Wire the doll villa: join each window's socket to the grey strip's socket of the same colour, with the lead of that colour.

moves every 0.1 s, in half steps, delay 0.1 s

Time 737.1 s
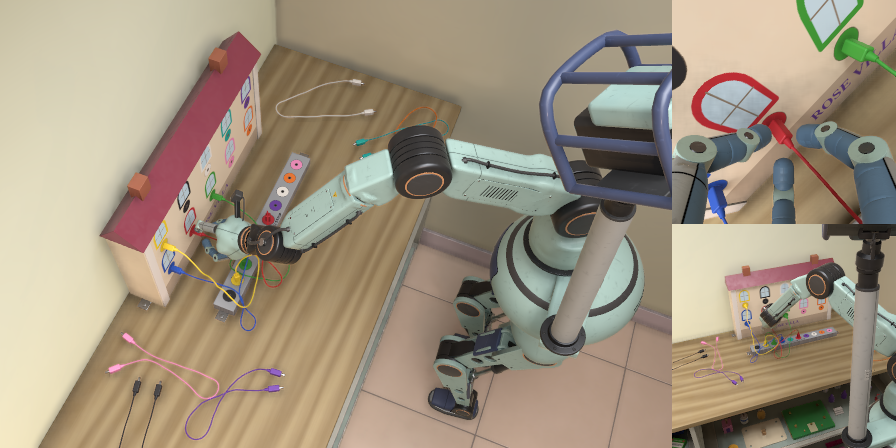C561 R443876453435561545565575492025t500479647i517510646m482510646e546778436

R557466490480540502500
R558462493476550501500
R559460497475558503500
R562458499475562503500
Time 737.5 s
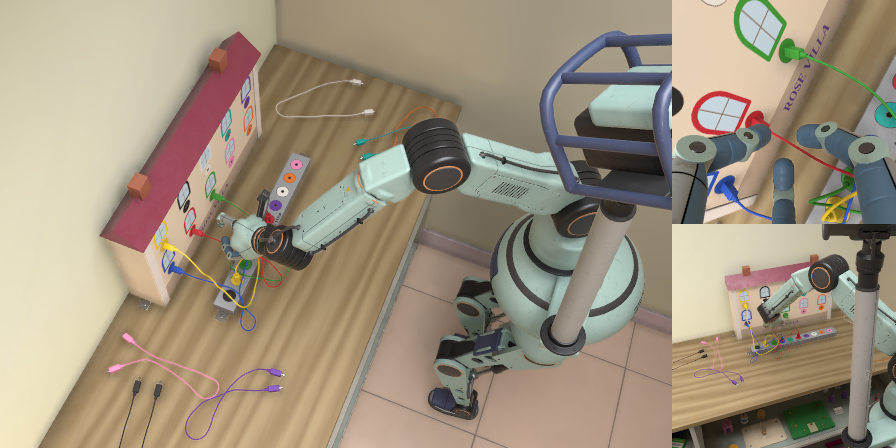C561 R456868452451568554555573459025t500479647i517510647m482510646e551769433

R563456505475564503500
R565456509475566503500
R564456511476566504500
R562456512479566504500
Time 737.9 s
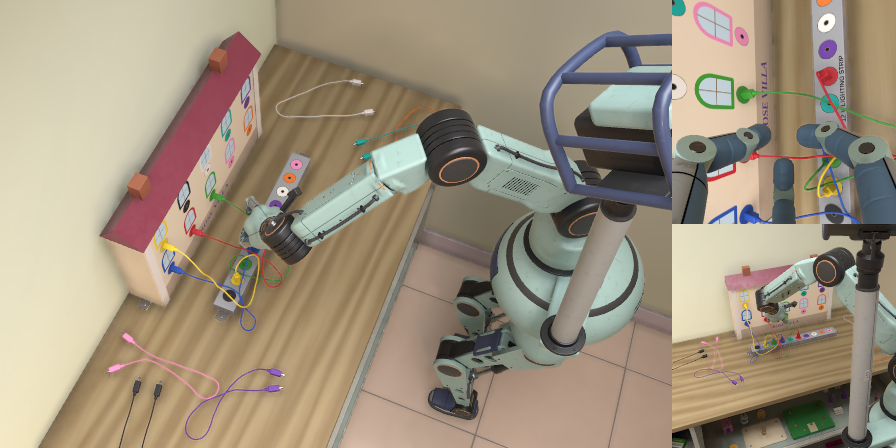C561 R471859453475578558526563427025t500479647i517510647m482510646e557762434

R563456515481566505500
R562460519482566506500
R562460522483566505500
R563462523485568503500
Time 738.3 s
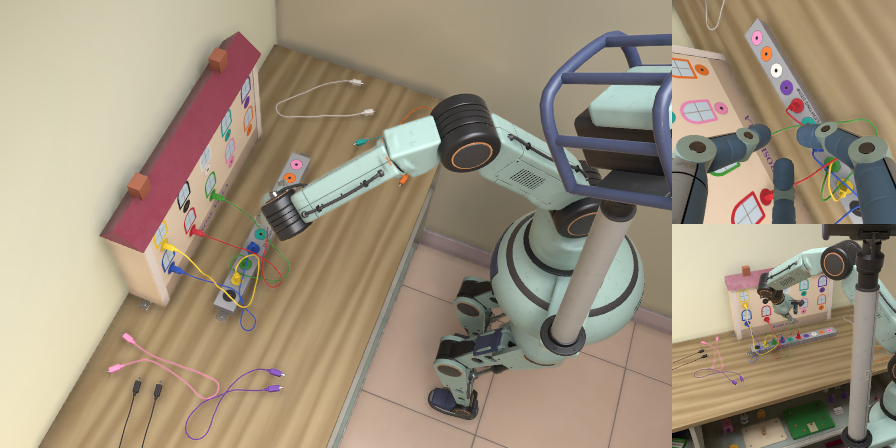C561 R485850457499585553484552416025t500479647i517510647m482510646e561756438

R564464526485568503500
R564466529486568504500
R564470532486568504500
R565472535487568503500
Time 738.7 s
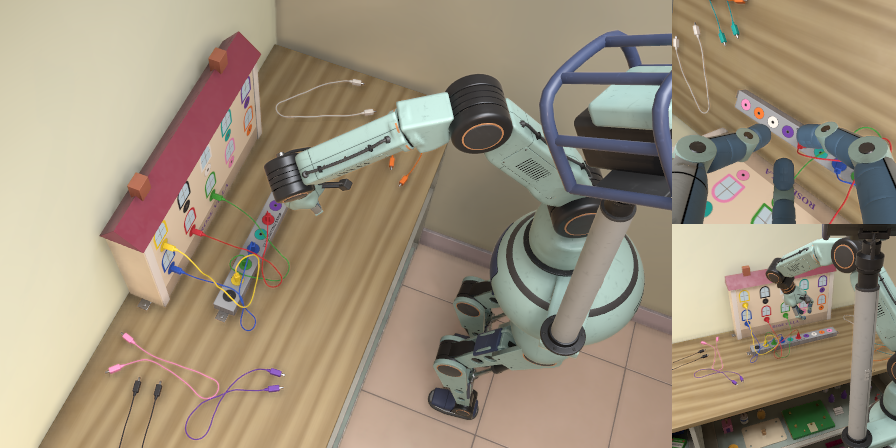C561 R500843463519590539443542430025t500479647i517510647m482510646e567751444

R565476538489568501500
R564480539489566501500
R565488540492566501500
R565492543492566501500
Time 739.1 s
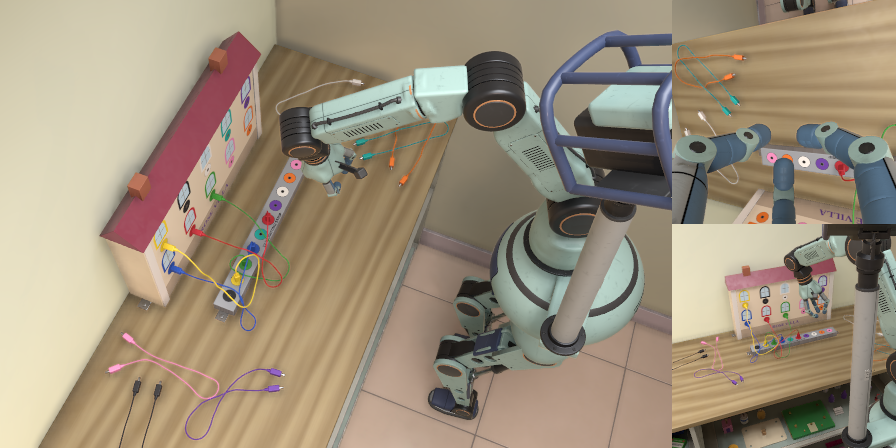C561 R513839469531593521417537458025t500479647i517510647m482510646e571747450

R564498545490566500500
R564504548491568498500
R563512549493568496500
R562518548491566498500
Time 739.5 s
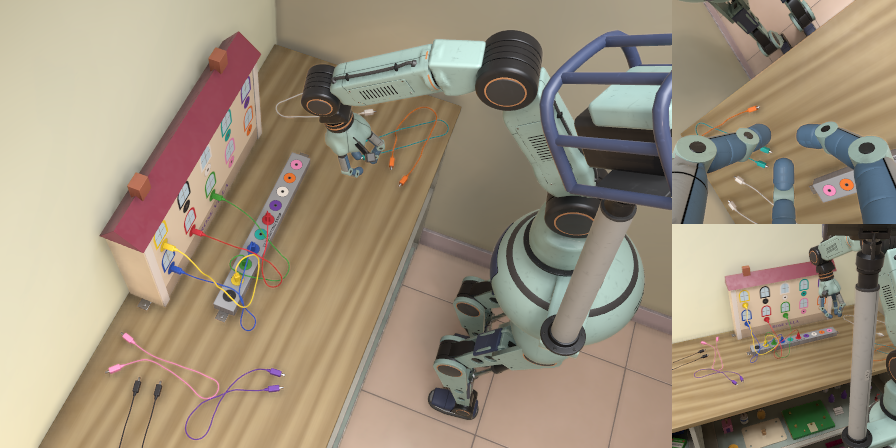C561 R528840480536593495407536507025t500479647i517510647m482510646e580743460

R559524548491566498500
R556530548493566496500
R550538549491566495500
R549542548491566495500
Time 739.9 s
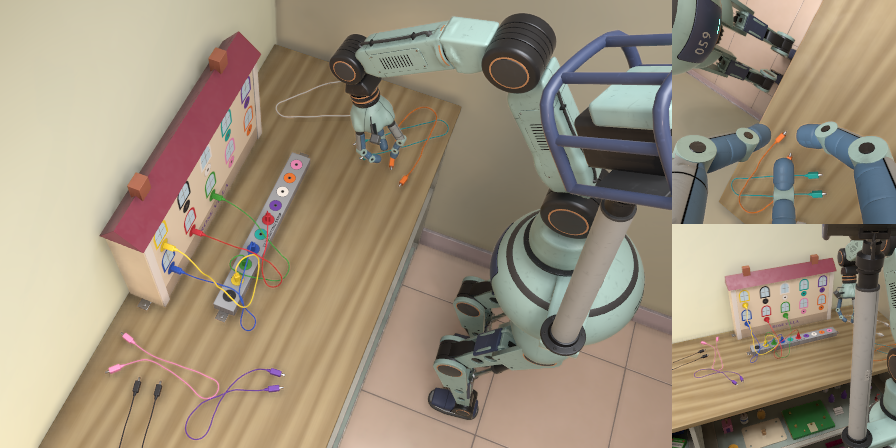C561 R539845488531592474419539543025t500479647i517510647m482510646e583742467

R547546546491566495500
R546550545489564494500
R544554544489566494500
R540556543489566494500
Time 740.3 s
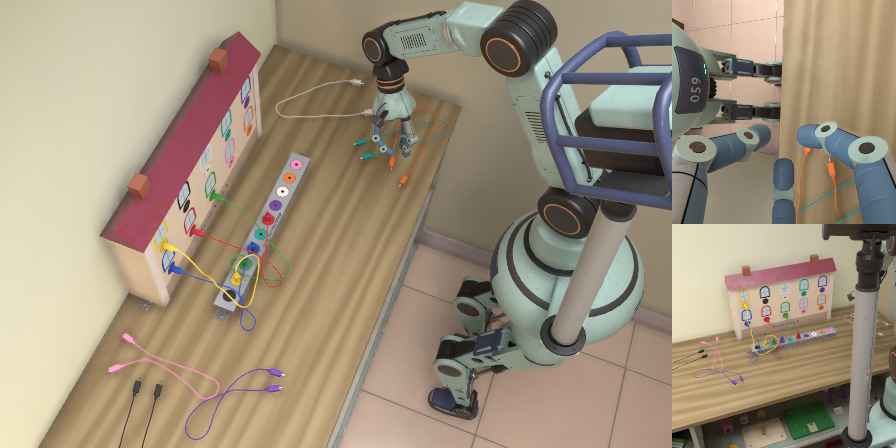C561 R549857499514587453455548575025t500479647i517510647m482510646e586747481

R537558540488564496500
R535560539488564496500
R534562538487564494500
R531564535485564496500
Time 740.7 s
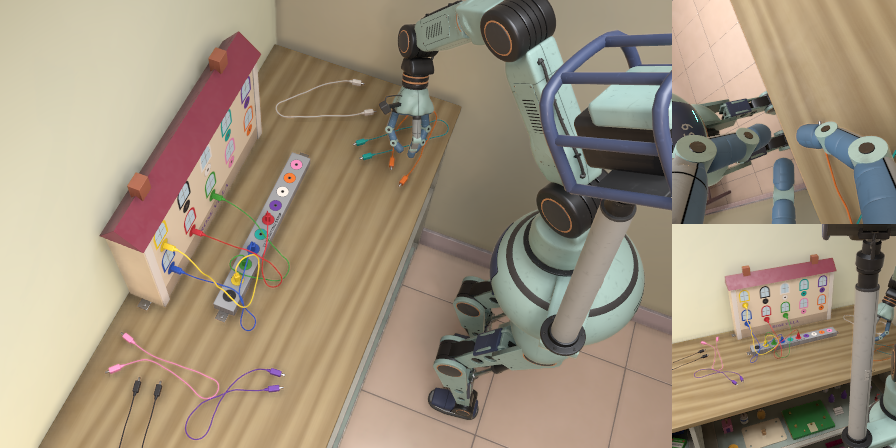C561 R556870508492582443497557582025t500479647i517510647m482510646e589753495

R527566533485562496500
R526564529485560496500
R518556522487552497500
R511548514491540498500
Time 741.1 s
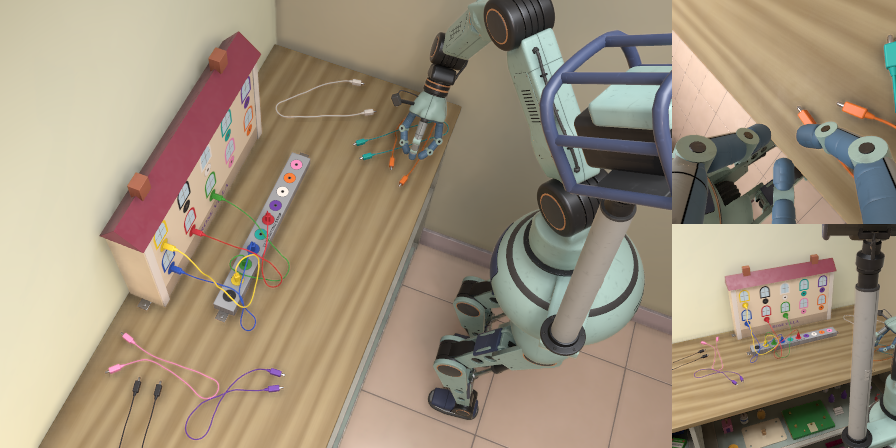C561 R560882514471576442529565570025t500479647i517510647m482510646e593760505

R508542506493530499500
R505534504496520499500
R502520501498510499500
hold
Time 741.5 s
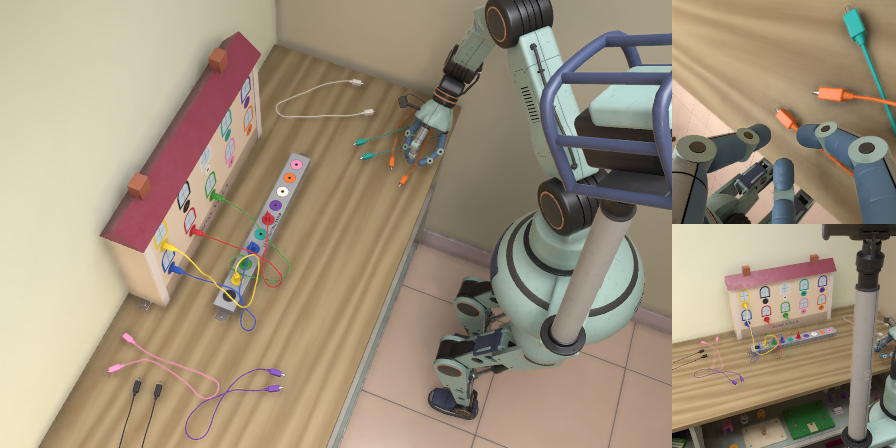C561 R561890515460573445543568559025t500479647i517510647m482510646e595767512

hold
R500500500500500500500
R497502497
R489510486500498500500
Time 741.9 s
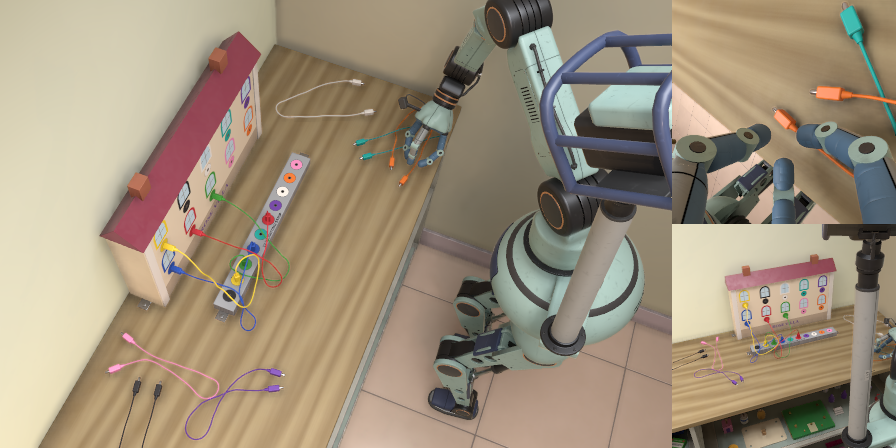C561 R561891515460573445544568559025t500479647i517510647m482510646e595767512

R479520472500496500500
R478526469500496500500
R483528476
R489526486500498500500
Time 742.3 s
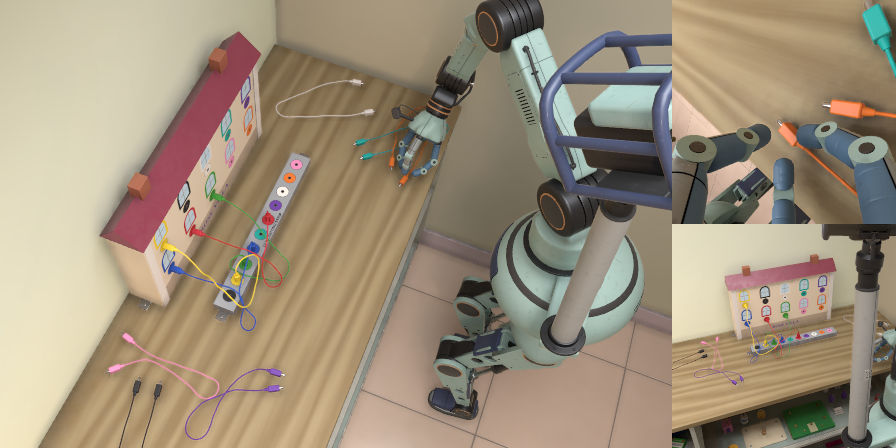C561 R557896509461573444542568560025t500479647i517510647m482510646e590770512

R494520492
R497510497
hold
hold
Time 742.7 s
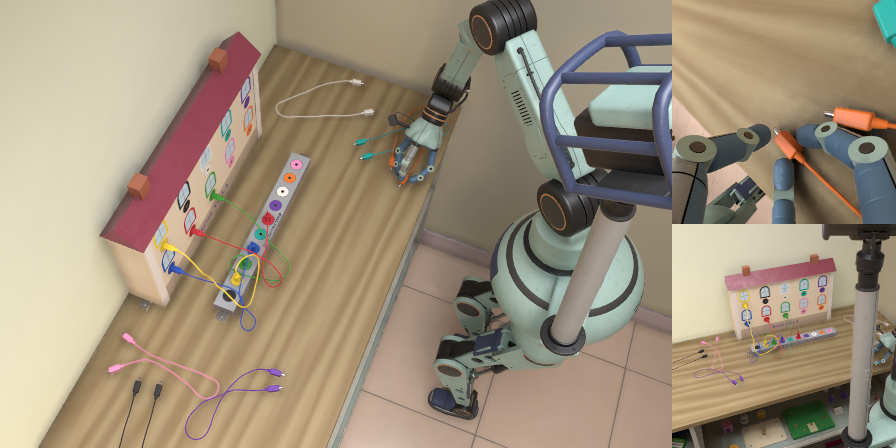C561 R556898508462573444542568560025t500479647i517510647m482510646e589772513

R500502500t500506500i496497500m504498500
R500504500
R500504500t500506500i496497500m504498500
Rt500505500i495498500m504498500
Ri496498500m504498500
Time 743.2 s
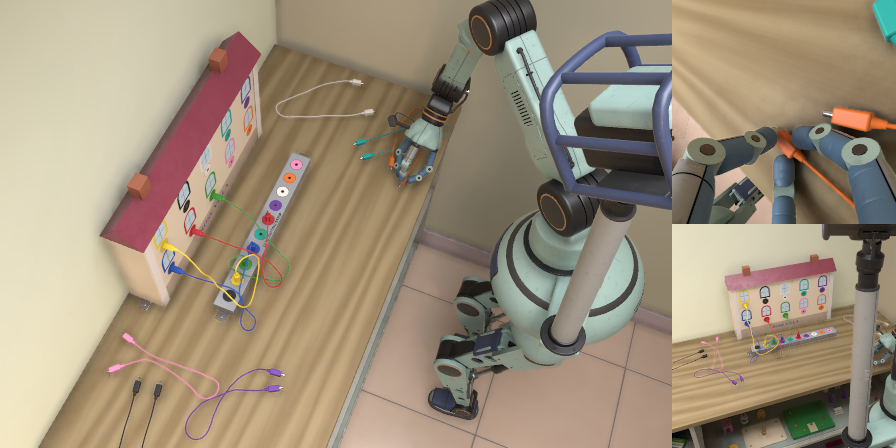C561 R556899508461573444542568560014t500486647i513507647m486508647e589773513

R500498500t500501500i498499500m502499500
R500490500t500504498i494497497m506497497
R500484500t500508495i489494493m511494493
R500478500t500509495i487493492m513493492
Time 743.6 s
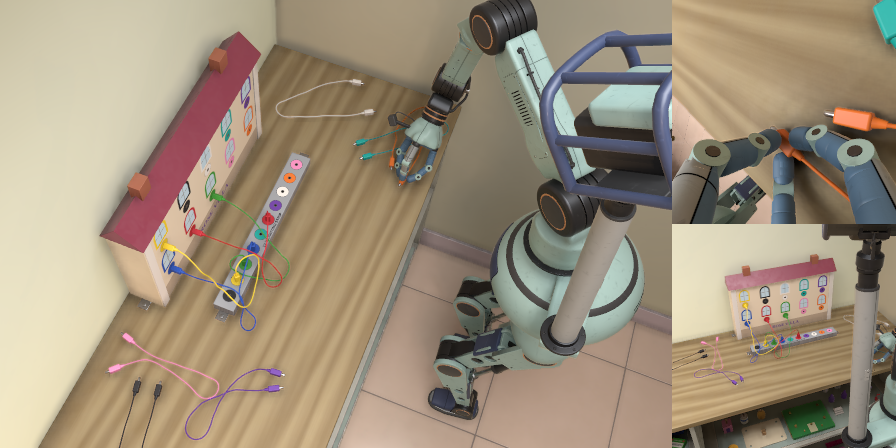C561 R556897508461573444542568560007t500491645i512505646m487506646e589771513

R500474500t500507496i487494492m513494492
R500482500t500509495i482493489m518492489
R500494500499500502500t500510494i480492487m519492488
Rm520492488
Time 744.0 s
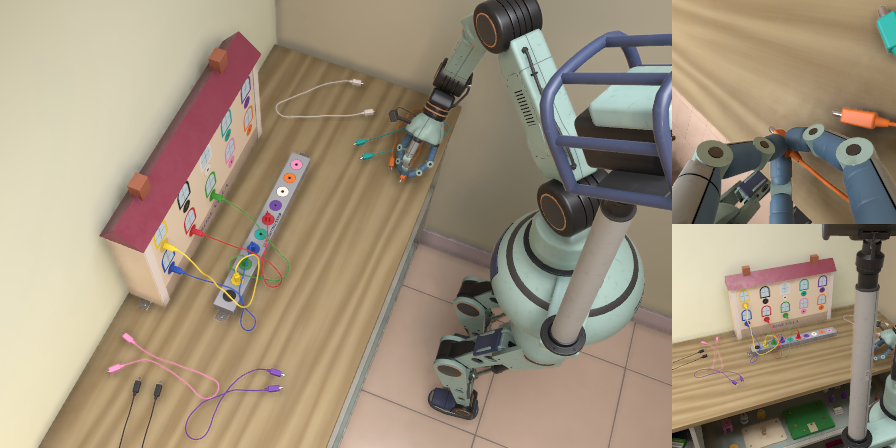C561 R556894508461573444542568560004t500494643i511503645m488504645e590768511

hold
R500496500500498497500t500511493i477491485m523491485
R490474500497490487500t500518487i469486475m531486475
R476450498496480476500t500519487i468486474m532486474
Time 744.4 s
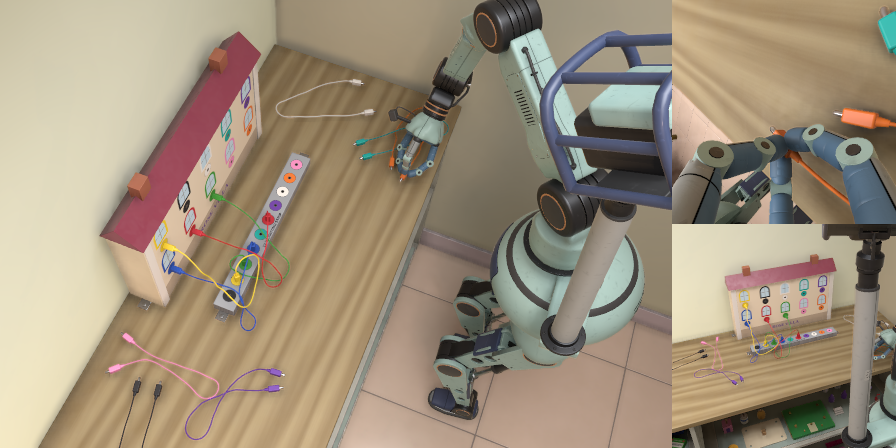C561 R556891508466574442542567560002t500496643i510503645m488504645e589767509

R451438496498470465500
R428436493501464457500i468487474m532486474
R411442489512464453500t500517488
R402452487522468451500
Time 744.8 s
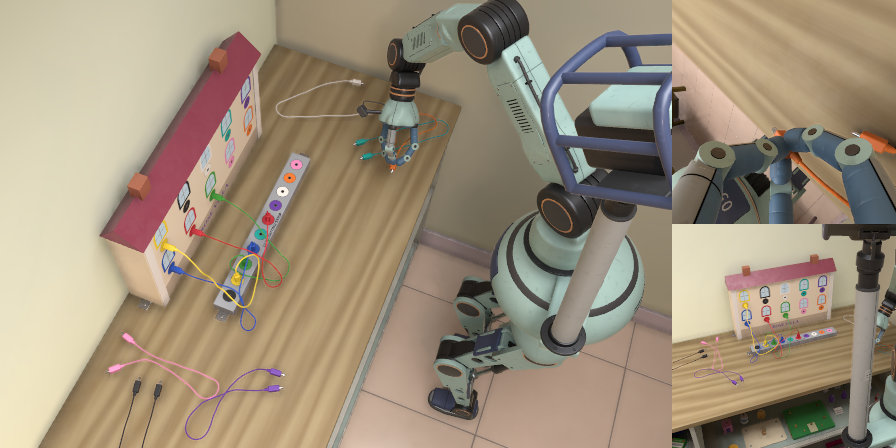C561 R543878507504580440544552573001t500497642i510503644m489503644e577765498

R396462485532470454500
R395470484541472459500
R397480483549476468500m533487474
R397488483556478476500
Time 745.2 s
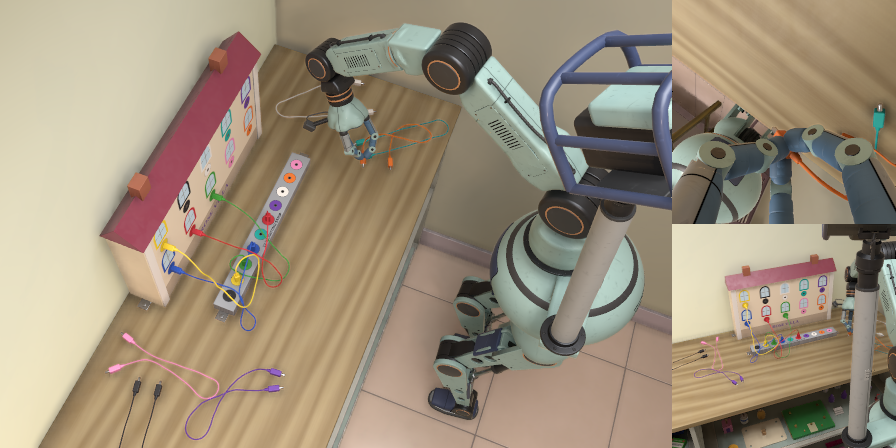C561 R524872504537586465539520590001t500497642i510503644m489503644e564770488

R399496485560480484500
R403504486562484494500
R409514488563486502500t500516488i467487473m533487473
R417524491564486511500
